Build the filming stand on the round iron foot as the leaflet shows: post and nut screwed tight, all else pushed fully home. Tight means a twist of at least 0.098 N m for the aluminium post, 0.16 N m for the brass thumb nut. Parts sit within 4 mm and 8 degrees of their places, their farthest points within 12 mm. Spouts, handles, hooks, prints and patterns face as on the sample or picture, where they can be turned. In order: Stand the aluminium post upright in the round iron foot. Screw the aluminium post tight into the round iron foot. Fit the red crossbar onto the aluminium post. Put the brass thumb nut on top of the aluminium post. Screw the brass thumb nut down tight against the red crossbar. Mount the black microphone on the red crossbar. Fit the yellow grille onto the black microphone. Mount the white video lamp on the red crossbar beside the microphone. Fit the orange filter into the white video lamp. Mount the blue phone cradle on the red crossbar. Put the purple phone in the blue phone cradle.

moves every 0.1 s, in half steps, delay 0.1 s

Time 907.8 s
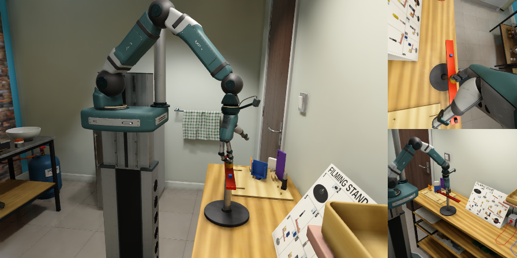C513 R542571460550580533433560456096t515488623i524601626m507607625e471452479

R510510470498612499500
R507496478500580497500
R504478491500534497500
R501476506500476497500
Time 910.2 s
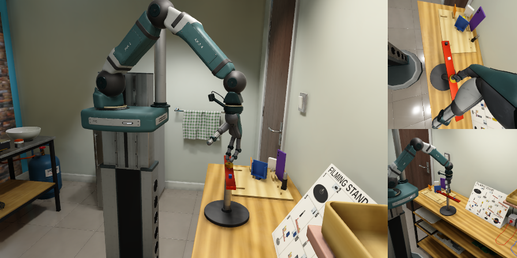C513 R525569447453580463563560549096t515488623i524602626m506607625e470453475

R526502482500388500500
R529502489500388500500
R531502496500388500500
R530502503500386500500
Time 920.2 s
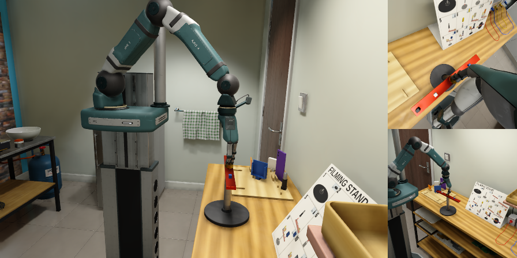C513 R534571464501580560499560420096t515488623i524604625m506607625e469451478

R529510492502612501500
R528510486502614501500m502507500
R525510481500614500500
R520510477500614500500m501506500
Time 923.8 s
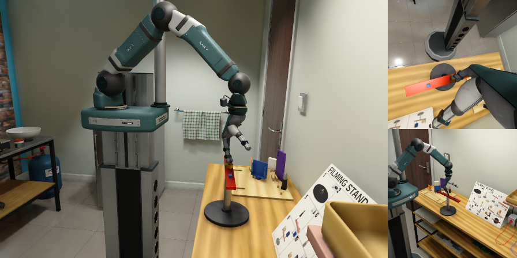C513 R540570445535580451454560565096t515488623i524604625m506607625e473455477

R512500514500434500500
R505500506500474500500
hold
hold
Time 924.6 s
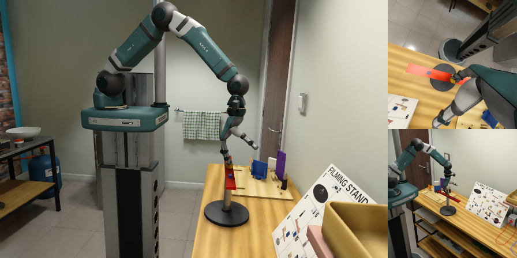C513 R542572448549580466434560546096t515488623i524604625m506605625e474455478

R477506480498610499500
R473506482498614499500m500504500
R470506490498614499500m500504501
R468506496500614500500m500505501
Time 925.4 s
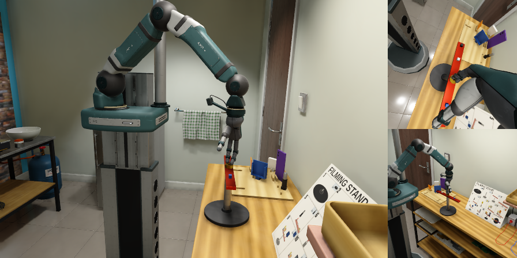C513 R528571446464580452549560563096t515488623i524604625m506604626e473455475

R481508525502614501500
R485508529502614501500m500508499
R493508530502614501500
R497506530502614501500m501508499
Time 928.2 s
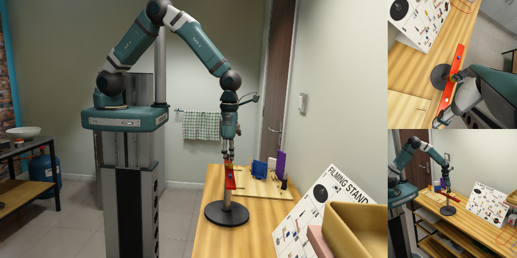C513 R538568464524580555469560426096t515487623i524604625m506606625e468450479

R467502500500388500500
R468502496500388500500
R470502490500388500500
R473502482500388500500
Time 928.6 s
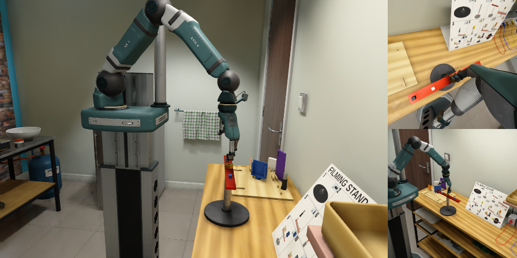C513 R529568464475580555534560427096t515488623i524604625m506606625e468450478

R477502477500388500500
R482502474500388500500
R487502470500388500500
R494502468500386500500
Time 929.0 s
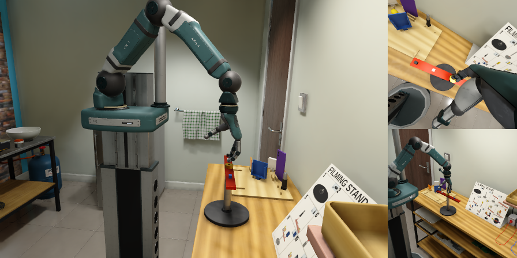C513 R524569457443580518576560475096t515488623i524604625m506606625e468451476

R501502468500386500500
R507502470500388500500
R513502473500388500500
R518502476500388500500
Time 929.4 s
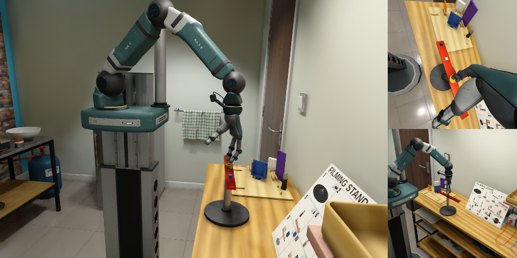C513 R525569449448580470569560540096t515488623i524604625m506606625e470453475

R523502480500388500500
R527502485500388500500
R530502490500388500500
R531502499500388500500
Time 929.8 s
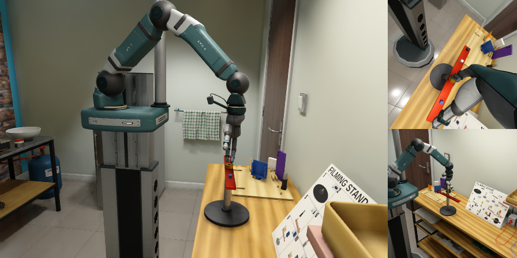C513 R532570443487580441517560578096t515488623i524604625m506606625e472455475

R531502506500388500500
R530502510500388500500
R525502517500388500500
R521502519500396500500
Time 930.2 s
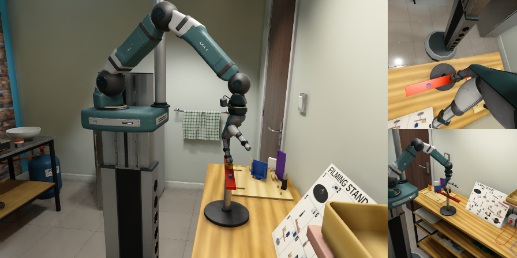C513 R540570445535580451454560565096t515488623i524604625m506606625e473455477

R512500514500434500500
R505498506500474500500
hold
hold
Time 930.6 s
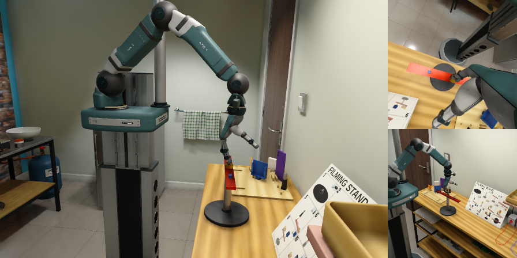C513 R543570448551580469432560542096t515488623i524604625m506606625e473455478

R500508500
R497516498500508500500
R490512490500546500500
R482506481500588500500
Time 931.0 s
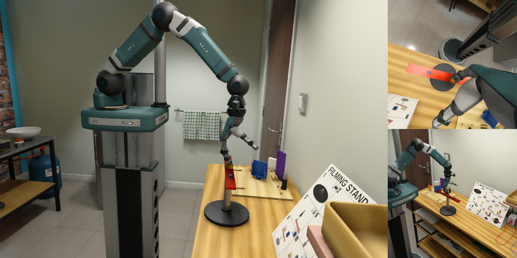C513 R542572448549580466434560546096t515488623i524604625m506604625e474455478

R477506480500610500500
R472506484498614499500m500503500
R469506489498614499500
R468506496500614500500m500505501
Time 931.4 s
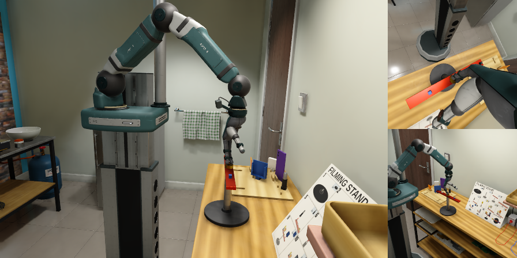C513 R536572444510580441486560579096t515488623i524604625m506604625e474456476

R468506503500614500500
R468506509500614500500
R471508515500614500500m501506500
R474508521500614500500
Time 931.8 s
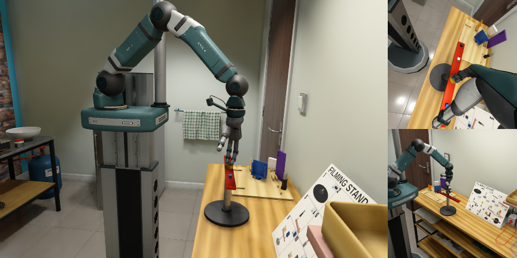C513 R528572446464580452549560563096t515488623i524604625m506604626e473456475

R479506524502616501500m501507499
R484506528502614501500m501508499
R491508531502614501500m501508499
R497508533503614502500
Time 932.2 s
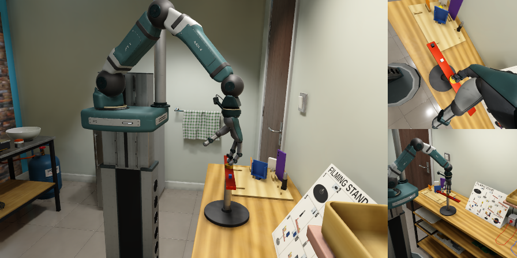C513 R524572453441581494581559507096t515488623i524604625m506605626e471454475

R506506532502614504500m501508499
R511508531502614504500
R517508528503614502500m501508499
R520508523503614502500m502508499
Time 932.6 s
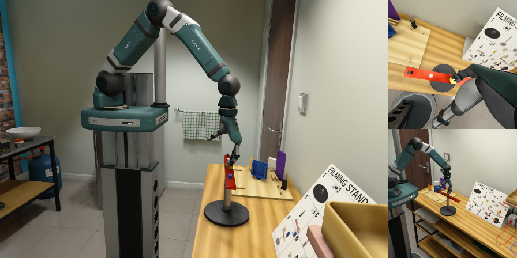C513 R527572461457581541559559445096t515488623i524604625m505605626e469452476

R525508517502614504500m502508499
R529510512502614504500
R531510506502612501500m502507499
R532510501502614501500
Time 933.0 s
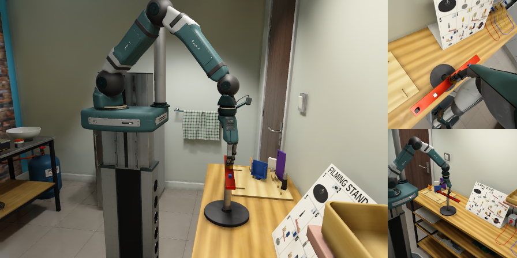C513 R534571464502580560500560420096t515488623i524604625m506608625e469451477

R529512495502614501500
R529512489502614501500m502503500
R525514484502614501500m501501501
R520514480500614500500m499499502
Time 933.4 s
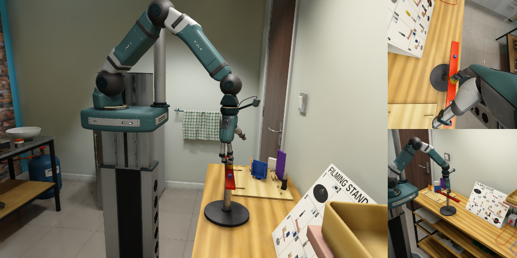C513 R541571460545580540440560447096t515488623i524604625m509612623e470452478

R515514477500614500500m498497502
R513510477498606499500m497497503
R508494486498568496500m496496503
R507480498498528496500m496495503
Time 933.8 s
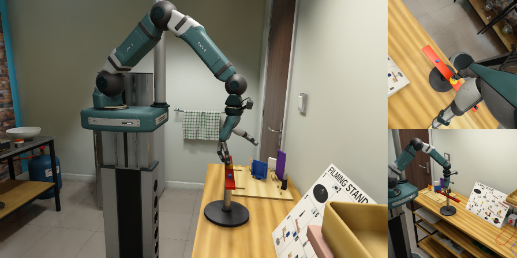C513 R544571453559581497419559505096t515487623i524604625m509610625e473454478

R502480501m497496500
Rm499498499
hold
R501500498
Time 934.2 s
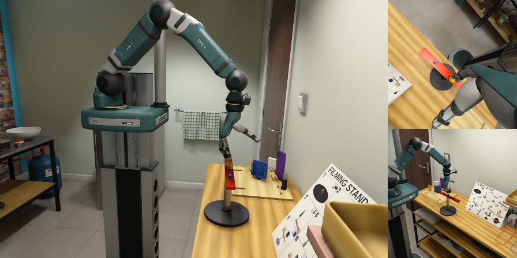C513 R544568453560580495420560507096t515487623i524604625m506606626e471453479

hold
hold
hold
hold
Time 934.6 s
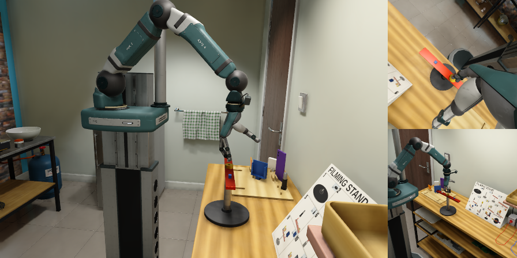C513 R544568453560580494420560507096t515488623i524604625m506606625e471453479

R495494496496466492500t500513502i500492501m500492500
R490490493492430484500t500517502i500488501m500488500
R484496491488410483500t500515501i500491500m500488500
R487506490482404484500t500510500i500496498m500488500
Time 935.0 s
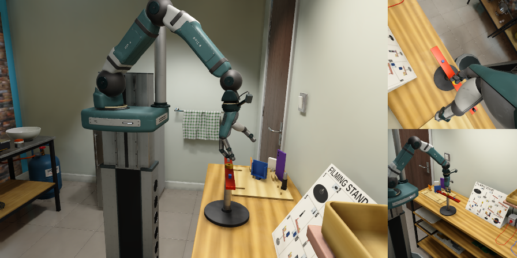C513 R544567453564576512427565479079t516501625i524593627m506596625e468450479

R492510491477402485500t500510500i500494499m500488500
R493510492473402487500t500511500i500491500m500488500
R492508494469402489500t500509500i500489500m500489500
R492506497464402490500t500502500i500490500m500495500
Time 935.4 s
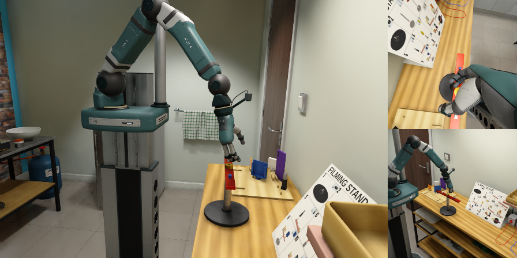C513 R541569452551575542469562428054t515514625i524585626m506582625e465448477

R496506499462404494500t500502500i500496500m500496500
R496506502458406496500t500499500m500499500
R496504505455406496500t500504499i500498499m500496499
R494504508454408498500t500502500m500499500
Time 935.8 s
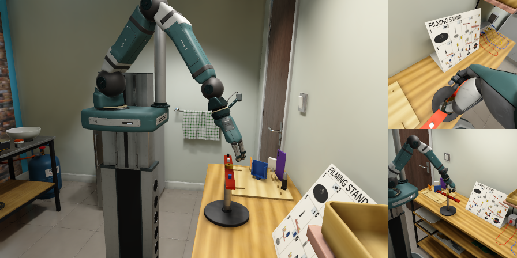C513 R539571452522586545531538413047t516516625i524578626m506577625e464448476

R494504511450408500500t500503500i500497500m500498500
R496506512447410500500t499500500i500499500m500501500
R493508512444412500500
R491508516443414502500t500499500
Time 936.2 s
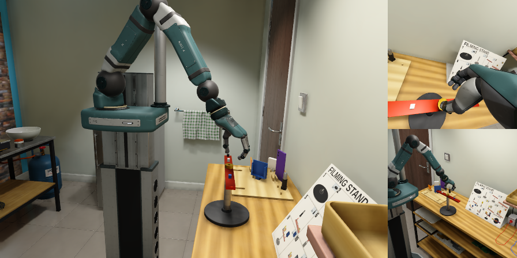C513 R537572453500599516582509444042t515518625i524575625m506575625e463447477

R488508516440416502500
R488512516440420502500
R487528513446432502500
R490544510456448502500
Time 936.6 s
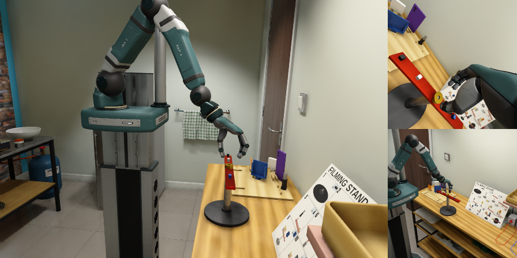C513 R535574454502596472600498500043t515518625i524575625m506576625e464446480

R495546506476470502500
R498538503492490501500
R499522502
hold
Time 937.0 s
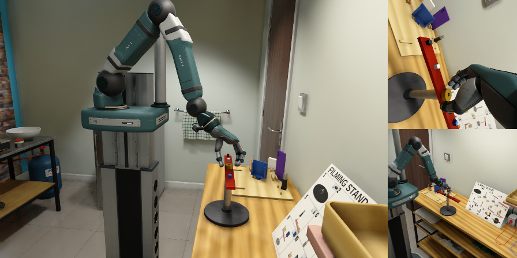C513 R534583455508591458598500518043t515518625i524575625m506576625e470452479

hold
hold
R500500500
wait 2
Rt500506499i500496500m500496500
Rt500506499
Rt500505500i500496500m500496500
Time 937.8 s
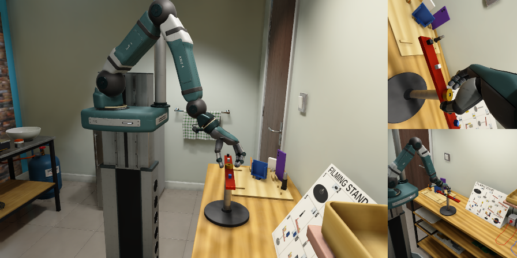C513 R534583455508591458598500518041t515519624i524574625m506575625e471452478

Rt500503500i500496500m500496500
Rt500503500i500496500m500496500
Rt500499500i500496500m500496500
Ri500496500m500496500
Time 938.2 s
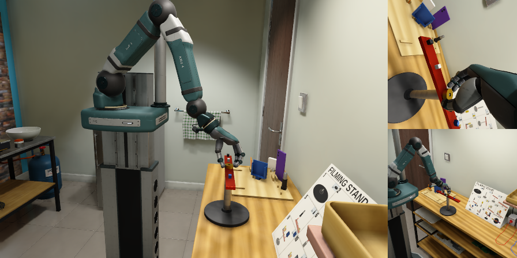C513 R534583455508591459598500518030t515524624i524569625m506570625e471452478

Ri500496500m500496500
Ri500496500m500496500
Ri500496500m501496500
Ri500496500m501496500
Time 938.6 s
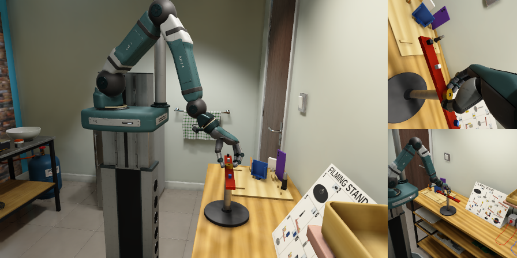C513 R534583455508591458598500518027t515522624i524564625m506565625e471452478

Rt500501500i500501500m501500500
Rt501513498i499495498m499496498
Rt502524493i498490496m499490495
Rt503531489i498484494m499485493
hold
Rt502530489i498482493m499485493
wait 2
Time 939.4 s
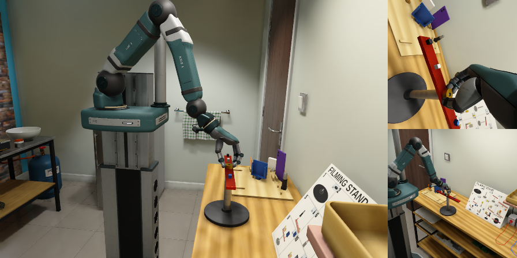C513 R534583454508591459598500518021t517526624i524563625m507562625e471452478

hold
R499502502
R500506500504504501500
R500508500509508502500
R500508497518520503500
R502506494528530503500
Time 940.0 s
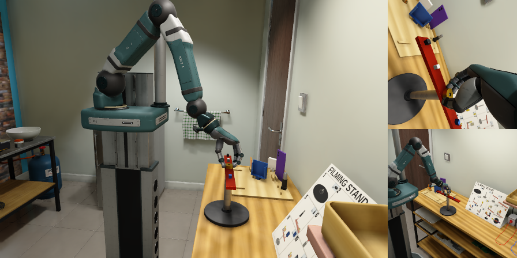C513 R534583454507592461599499515021t516526624i524563625m506562625e471452478

R502506494532538501500
R500506493533540500500
R499506492532544497500
R499506492532546494500i497485495m499485494
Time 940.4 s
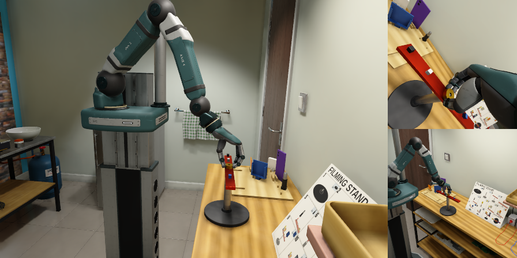C513 R534584454499598481599499489020t512527624i524561625m507563624e470452477

R497506490532546491500
R496506492530544490500
R496506495519530495500t509530489i497487495
hold
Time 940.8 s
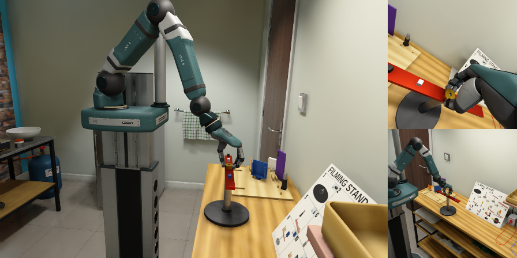C513 R534583454502600503591499458019t510527623i525559625m507563624e469452475

hold
R497506498501502498500t511530489m498484494
hold
hold
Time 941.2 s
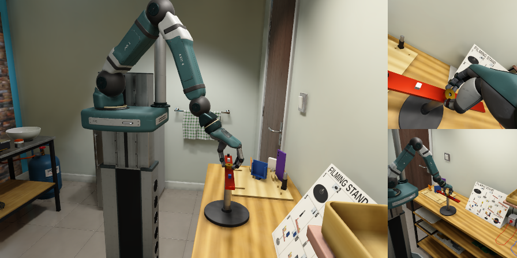C513 R534584454504600506589499454019t511527623i525560625m506563624e469452475

R498506496509514494500t512530489i496485494
R496506495516526492500
R496506495513520493500
hold
